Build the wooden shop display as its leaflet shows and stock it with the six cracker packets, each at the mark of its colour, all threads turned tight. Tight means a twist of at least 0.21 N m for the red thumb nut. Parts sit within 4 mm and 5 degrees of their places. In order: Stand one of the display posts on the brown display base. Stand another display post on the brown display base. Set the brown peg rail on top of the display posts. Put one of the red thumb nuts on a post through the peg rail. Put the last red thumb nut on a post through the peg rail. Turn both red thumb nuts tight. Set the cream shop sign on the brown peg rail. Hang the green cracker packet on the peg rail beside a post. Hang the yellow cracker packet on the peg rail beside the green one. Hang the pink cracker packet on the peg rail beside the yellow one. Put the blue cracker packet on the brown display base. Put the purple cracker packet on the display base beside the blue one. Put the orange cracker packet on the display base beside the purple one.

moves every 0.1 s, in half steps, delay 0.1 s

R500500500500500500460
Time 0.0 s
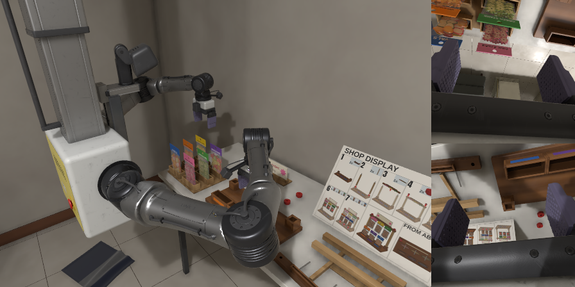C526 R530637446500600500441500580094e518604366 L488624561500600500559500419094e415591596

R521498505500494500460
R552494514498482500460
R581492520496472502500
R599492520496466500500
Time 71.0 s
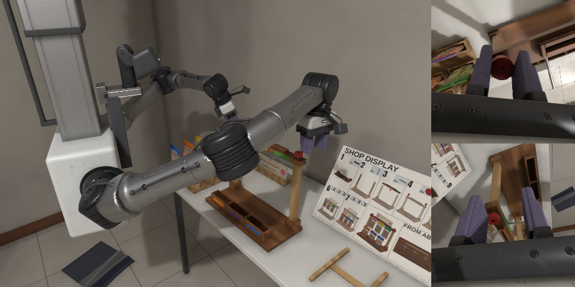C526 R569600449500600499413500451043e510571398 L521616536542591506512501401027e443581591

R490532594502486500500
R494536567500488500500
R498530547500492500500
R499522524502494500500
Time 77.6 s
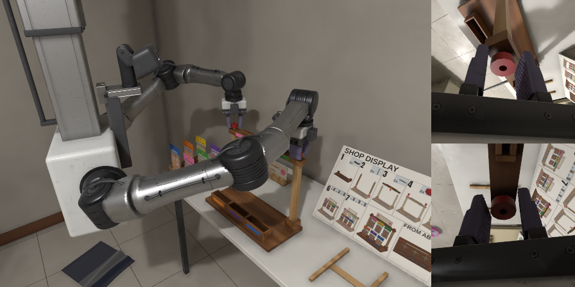C526 R567618470500600500550500587036e518588407 L519618536500600500600500507035e449572580

R500500500500388500500 L500500500498452500500
R500500500500388500500 L500498500500452500500
R500500500500388500500 L500500500500452500500e495482491
R500500500500388500500 L500500500500452500500
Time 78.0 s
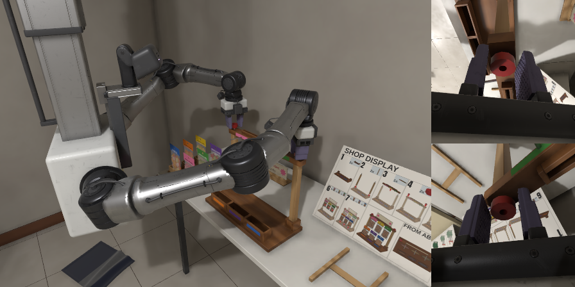C526 R567618470500600500473500596036e518590407 L519618536500600500591500541035e449570579

R500500500500412500500 L500500500500464500500
R500500500500452500500 L500500500500482500500
L500500500
hold
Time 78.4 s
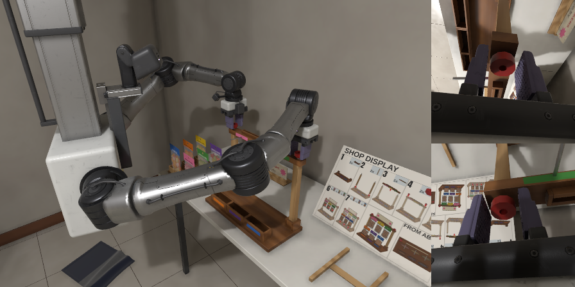C526 R568618470500600500437500578036e519591407 L519618536500600500583500556035e448569578

L500500500500500500500
R500500500500502500479 L500500500500500500480
hold
hold
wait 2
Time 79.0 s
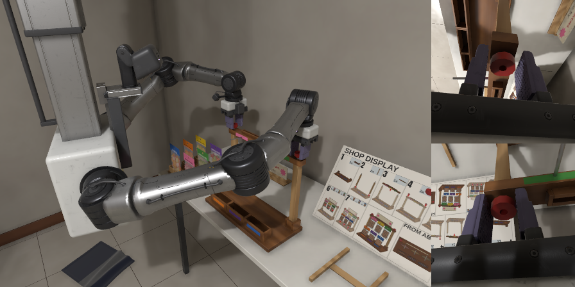C526 R568618470500600500438500578028e519591407 L519618536500600500583500556032e448569578

hold
hold
hold
R500500500500524500500 L500500500500524500500
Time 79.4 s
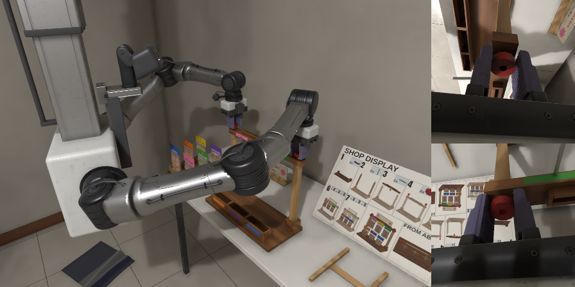C526 R568618470500600500438500578027e519591407 L519618536500600500583500556027e448569578

R500500500500566500500 L500500500500566500500
R500500500500600500500e498490500 L500500500500600500500
R500500500500614500500 L500500500500612500500
R500500500500616500500 L500500500502614500500e505520509
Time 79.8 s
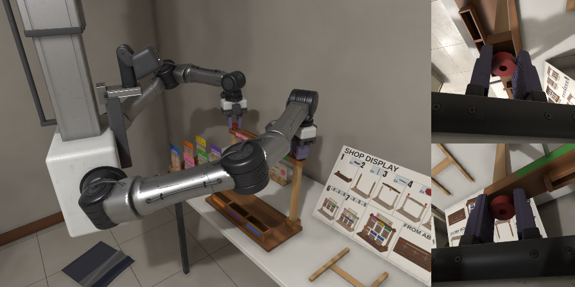C526 R567618470500600500492500600027e518589407 L519618536500600500600500499027e450573580

R500500500500616500500 L500500500502616500500
R500500500500614500500 L500500500500616500500
R500500500500614500500 L500500500500614500500e505520507
R500500500500616500500 L500500500500614498500
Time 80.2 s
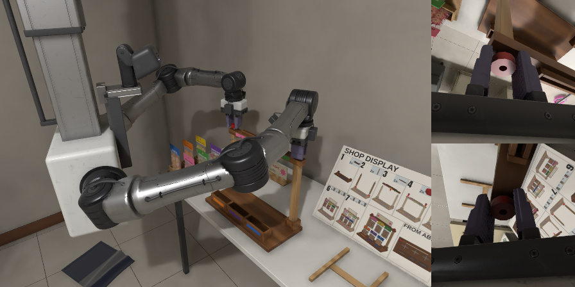C526 R567618470500600500567500574027e518588407 L519618536500600500569500427027e451578582

R500500500500616500500e496486500 L500500500500614498500
R500500500500616500500 L502500500502614500500
R500500500500616500500 L502500500502614500500e506516501
R500500500500616500500 L500500500500616498500
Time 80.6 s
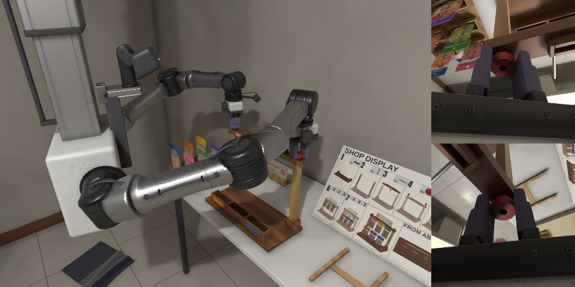C526 R567618470500600500600500502027e517586407 L519618536500600500495500400027e453582583

R500500500500614500500 L500500500500614498500
R500500500500614500500 L500500500500614498500e504514503
R502500500500614500500 L502500500502614500500
R500500500500616500500e494484501 L502500500502616500500
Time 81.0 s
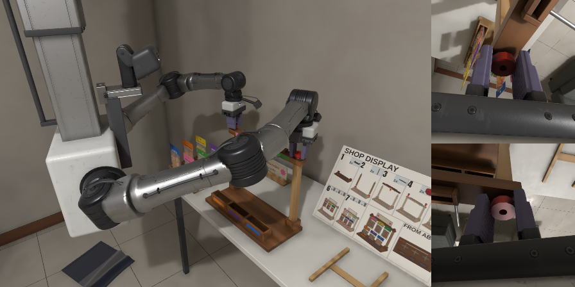C526 R568618470500600500570500429027e517584407 L519618536500600500424500435027e453585584

R500500500500616500500 L500500500500614498500
R500500500500616500500 L500500500500614498500
R500500500500614500500 L500500500500614498500e504512501
R500500498500614500500 L502500500500616498500
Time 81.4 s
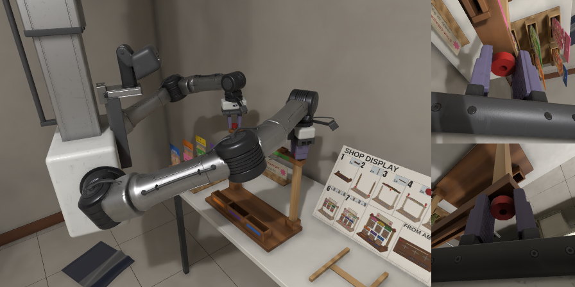C526 R567618470500600500497500400027e516581407 L519618536500600500400500510027e455589584

R500500500500616500500 L500500500500614498500
R502500500500616500500 L500500500500614498500e504514501
R500500500500616500500 L500500500500614498500
R500500500500614500500e492480503 L502500500500614498500e502508500
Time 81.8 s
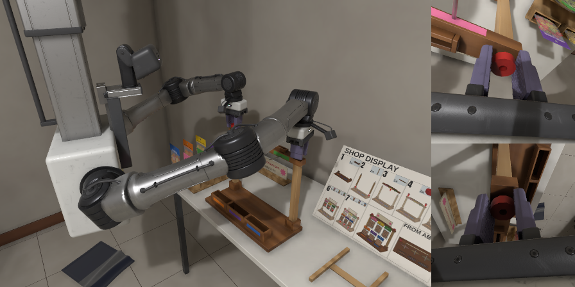C526 R568618470500600500432500427027e515580407 L518618536500600500431500572027e455591584

R500500500500614500500 L502500500500614498500e496490500
R500500500500616500500 L500500500500616498500
R500500500500616500500 L500500500500616498500e498502502
R500500500500592500500 L500500500500590498500
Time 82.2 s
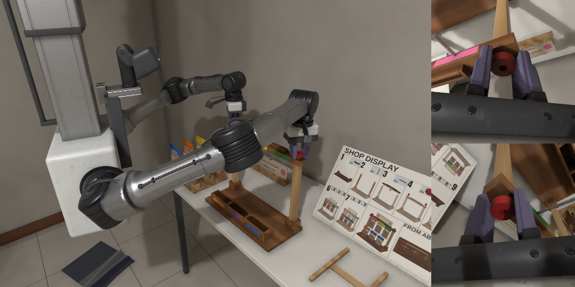C526 R567618470500600500400500509027e513576408 L519618536500600500514500599027e455592584

R500500500500548500500 L502500498500548500500
hold
L500500500
hold
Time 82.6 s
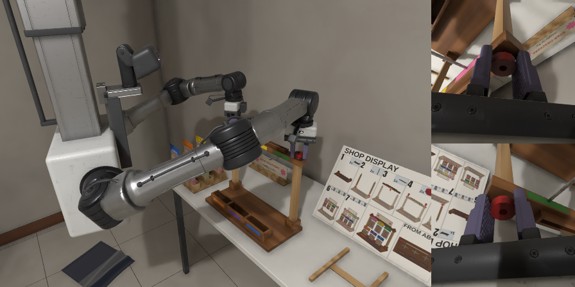C526 R567618470500600500405500530027e513575409 L519618536500600500535500594027e456592584

R500500500500500500510 L500500500500500498510
R502500500500500500508 L500500500500500500508
hold
hold
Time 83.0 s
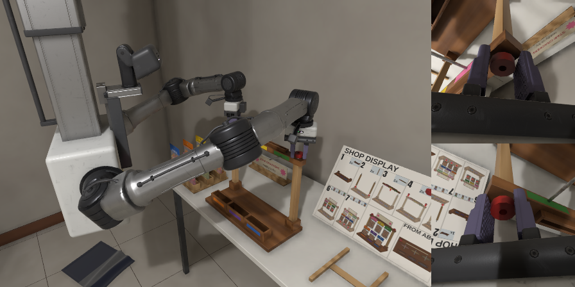C526 R568618470500600500405500530032e513575409 L519618536500600500535500594035e456592584

hold
hold
R498500500500476500500 L500500500500476500500
R500500500500432500500 L500500500500432500500
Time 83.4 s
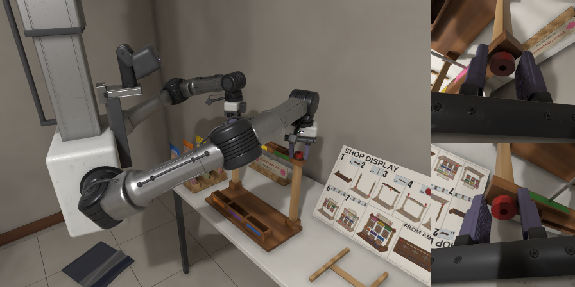C526 R568618470500600500403500525035e513575409 L519618536500600500530500595035e456592584

R500500498500398500500 L500500500500400500500e492484501
R500500498500388500500 L500500500500388500500
R500500500500386500500 L500498500500386500500
R500500500500386500500 L500500500500386500500e496486499
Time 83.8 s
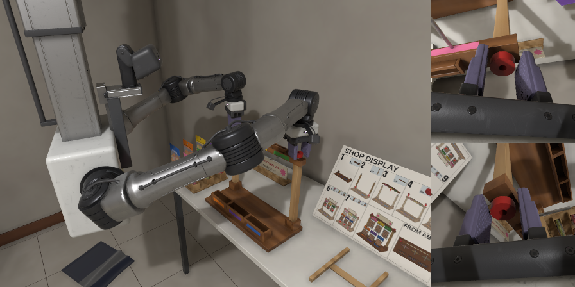C526 R567618469500600500412500452035e514578408 L519618536500600500457500590035e455590584

R500500500500384498500 L500500500500386500500
R500500500500384498500 L500500500500386500500e492480499
R500502500500386500500 L500500500498386500500
R500500500500386500500 L500498500500386500500
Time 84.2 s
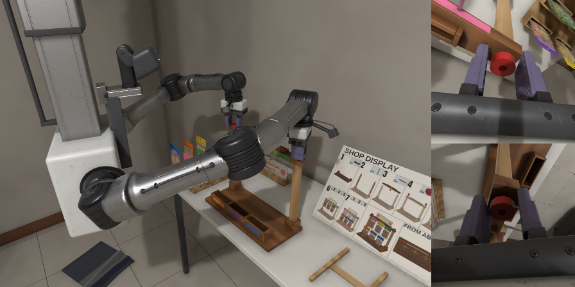C526 R568618469500600500465500406035e515581407 L519618536500600500409500541035e454587584

R500500500500386500500e502506500 L500500500500386500500e494482497
R500500500500386500500 L500500498500388500500
R500500500500386500500 L500500500500388500500
R500500500500386500500 L500500500500386500500e494480497
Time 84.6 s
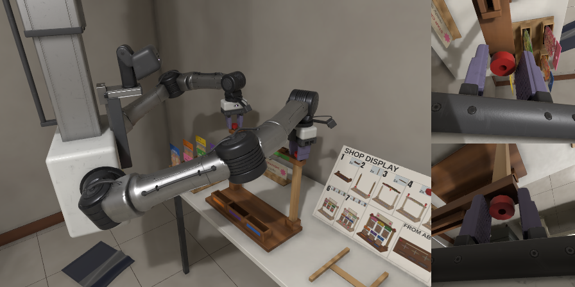C526 R567618469500600500552500415035e516583407 L519618536500600500411500454035e453583583

R500498500500386500500 L500500500498386500500
R500500500500384500500 L500498500498386500500e491476495
R500502500500384500500 L500500502500386500500
R500500500500386500500 L500498500500386500500
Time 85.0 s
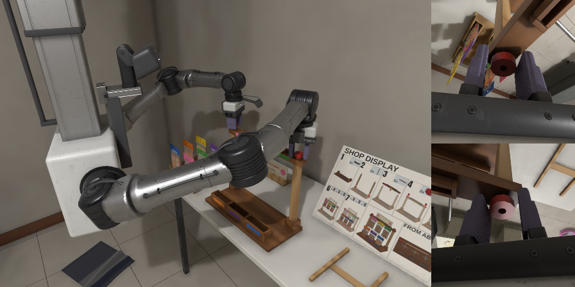C526 R567618469500600500598500479035e517586407 L519618536500600500471500404035e451578582

R500498500500386500500 L500500500500386500500e493478493
R500500500500386500500 L500500500498388500500
R500500500500384500500 L500500500500386500500e493474491
R500500500500384500500 L500500500498386500500
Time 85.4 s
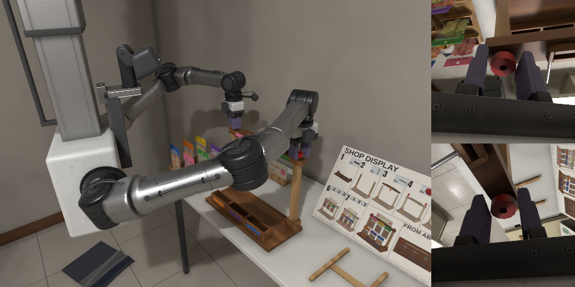C526 R568618469500600500583500556035e518588407 L519618536500600500549500413035e450574581

R500500500500386500500 L500500500500386500500e493474489
R500502500500386500500 L500500500500386500500
R500500500500386500500 L500500498500388500500e492472485
R500500500500384500500 L500500498498388500500
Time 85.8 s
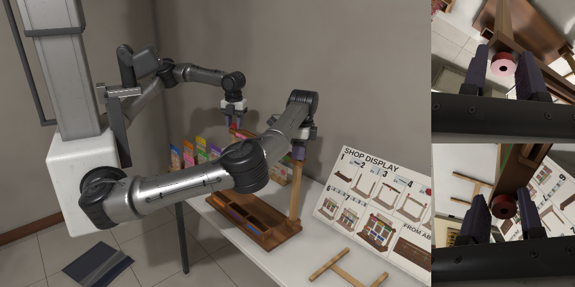C526 R567618469500600500517500599035e518590407 L519618536500600500597500474035e449569578

R500500500500384500500e500500500 L500500500500386500500e490470485
R500500502500386500500 L500498502500386500500
R500498500500410500500 L500498500500410500500
R500500500500452500500 L500500500500452500500
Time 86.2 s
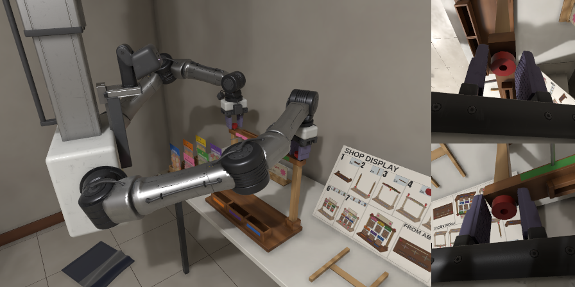C526 R568618469500600500444500583035e518590407 L519618536500600500588500547035e447564575

R500500500
hold
hold
R500500500500500500480 L500500500500502500480
hold
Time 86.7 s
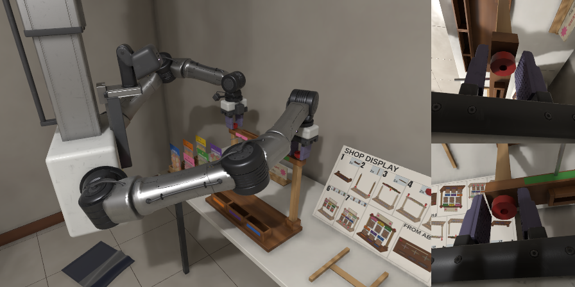C526 R568618469500600500439500579035e519590407 L519618536500600500585500553035e447564575

hold
hold
hold
hold
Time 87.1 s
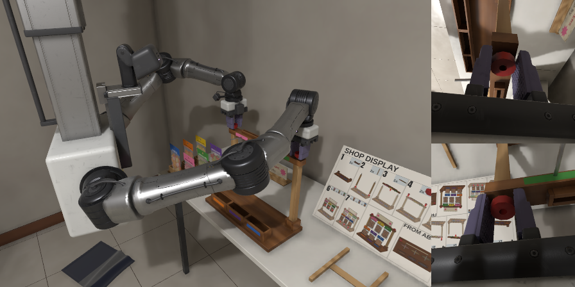C526 R568618469500600500439500579027e519590407 L519618536500600500585500552027e447564575

R500500500500526500500 L500500500500524500500e498502502
R500500500500568500500 L500500500500566500500
R500500500500600500500 L500500500500598500500
R500500500500612500500 L500500500500610500500e506526517
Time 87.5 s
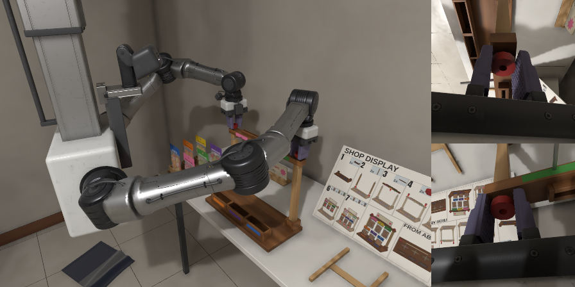C526 R568618469500600500465500594027e518590407 L519618536500600500597500525027e448566577

R500500500500616500500 L500500500500612500500
R500500500500616500500 L500500500500614500500e506524513
R500500500500614500500 L500500500500614500500
R500500500500614500500 L500500500500614500500e505522509
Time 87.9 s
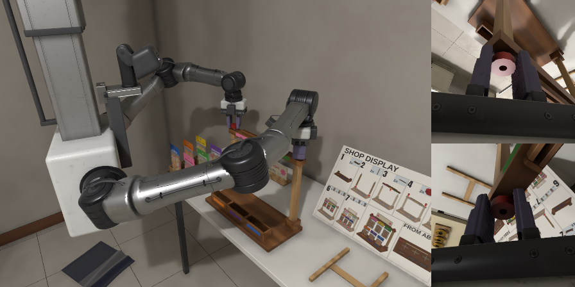C526 R567618470500600500544500590027e518589407 L519618536500600500586500449027e449572580

R500500500500614500500e496486500 L500500500500612500500
R500500500500614500500 L500500500500612500500
R500500500500614500500 L500500500502612498500
R500500500500616500500 L500500500500612498500e505522509
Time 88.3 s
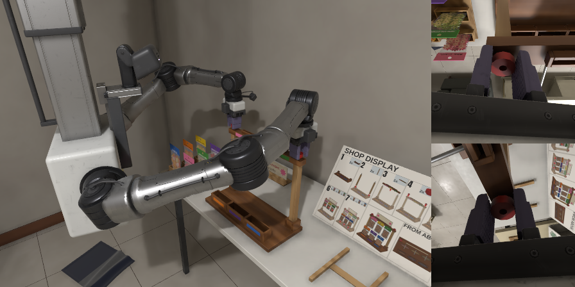C526 R567618470500600500592500540027e517587407 L519618536500600500533500406027e450575581

R500500500500616500500 L500500500500612500500
R500500500500614500500 L500500500502614500500
R500500500500614500500 L500500500502614500500e506518503
R500500500500614500500 L500500500500614500500
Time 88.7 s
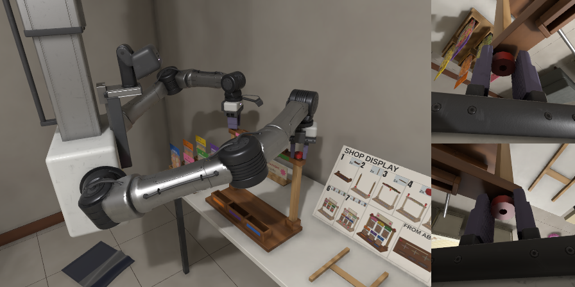C526 R567618470500600500588500452027e517585407 L518618536500600500447500415027e452581583

R500500500500616500500 L500500500500612500500e504516503
R500500500500616500500 L500500500502612500500
R500500500500614500500e494482503 L500500500502612500500
R500500500500614500500 L500500500500614500500
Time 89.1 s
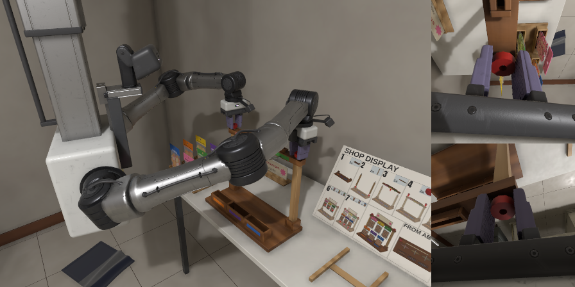C526 R567618470500600500526500403027e516582407 L518618536500600500402500479027e453585584

R500500500500614500500 L500500500500614498500e504514503
R500500500500616500500 L500500500500614498500
R500500500500616500500 L502500500500614498500
R500500498500616500500 L502500500500612498500e504514501
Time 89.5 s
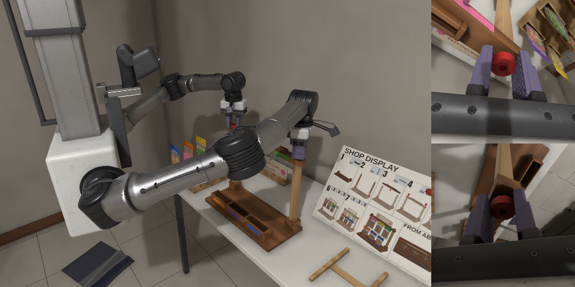C526 R567618470500600500448500415027e515580407 L518618536500600500417500555027e454588584

R502500500500614500500 L502500500500612498500
R502500500500614500500 L500500500500612498500
R500500500500614500500 L500500500500614498500e502512502
R500500500500614500500e491480505 L500500498500614498500
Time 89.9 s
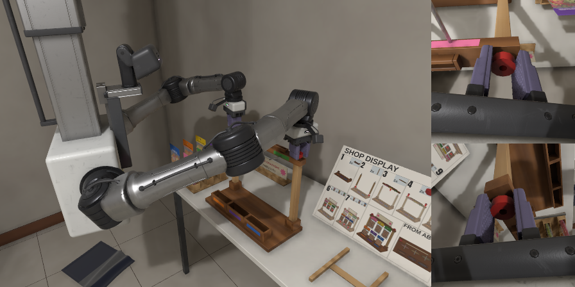C526 R568618470500600500405500469027e514578408 L518618536500600500471500596027e455591584

R500500500500590500500 L500500500500590500500
R500500500500548500500 L500500500500548500500
hold
R500500500500502500500
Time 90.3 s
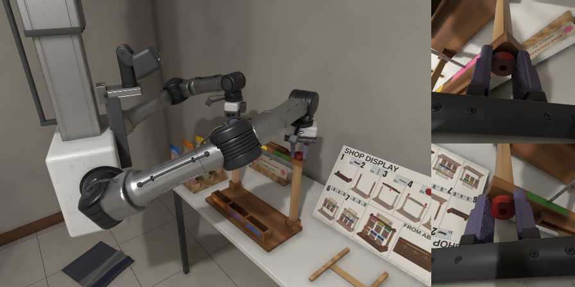C526 R567618470500600500404500529027e513575409 L518618536500600500532500595027e456592585

hold
hold
R500500500500500500510 L500500500500500500510
R500500500500500500509 L500500500500500500509
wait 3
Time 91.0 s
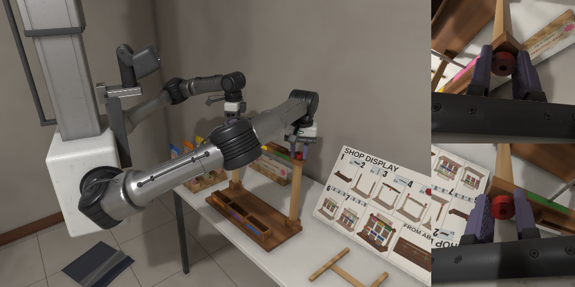C526 R567618470500600500404500530034e513575409 L518618536500600500531500595033e456592585

hold
R500500500500476500500 L500500500500476500500
R500500500500432500500 L500500500500434500500
R500500498500400500500 L500500500500400500500e494488501
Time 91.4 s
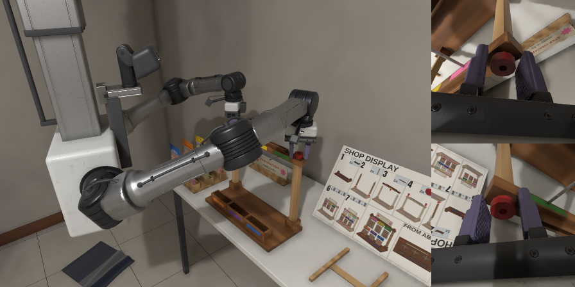C526 R567618470500600500400500510036e513576408 L518618536500600500512500599035e455592585

R500500500500388500500 L500500500500388500500
R500500500500386500500 L502500500500386500500e494482499
R500502500500384500500 L500500500498388500500
R500500500500384500500 L500500498498388500500
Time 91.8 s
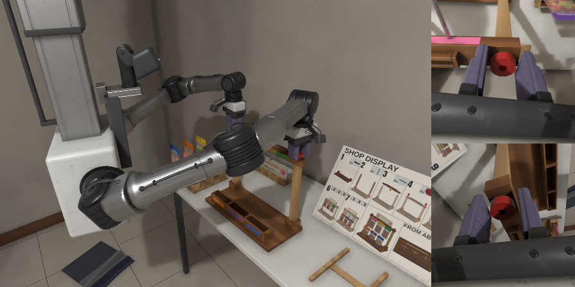C526 R567618469500600500424500435036e515579407 L519618536500600500438500578036e454589584

R500500500500386500500 L500500500500388500500e494484499
R500500500500386500500 L500500500500386500500
R500500500500386500500 L500498500500386500500
R500500500500386500500 L500500500500388500500e494482497
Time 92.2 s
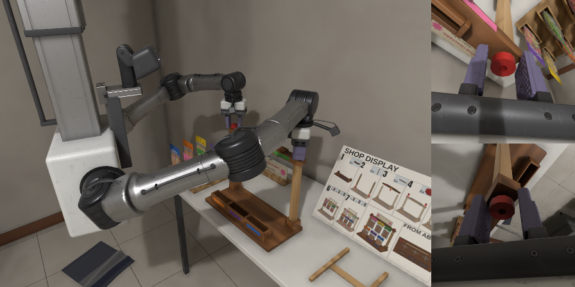C526 R567618469500600500484500401036e516581407 L519618536501600500402501520036e454586584

R500500500500386500500 L500500500500388500500
R502500500500386500500e502506498 L500500500498388500500e493478495
R500500500500384500500 L500500500498386500500
R500500500500384500500 L502500500500386500500
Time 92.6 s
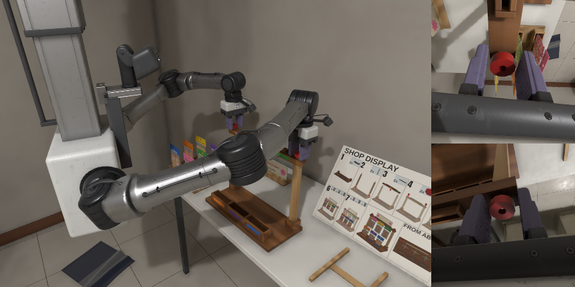C526 R568618469500600500568500427036e517584407 L519618536501600500423500436036e452582583

R500502500500386500500 L500500498500388500500e493480495
R500500500500386500500 L500500500498388500500
R500500500500386500500 L500498500498388500500e493476493
R500500502500386500500 L500500500498388500500
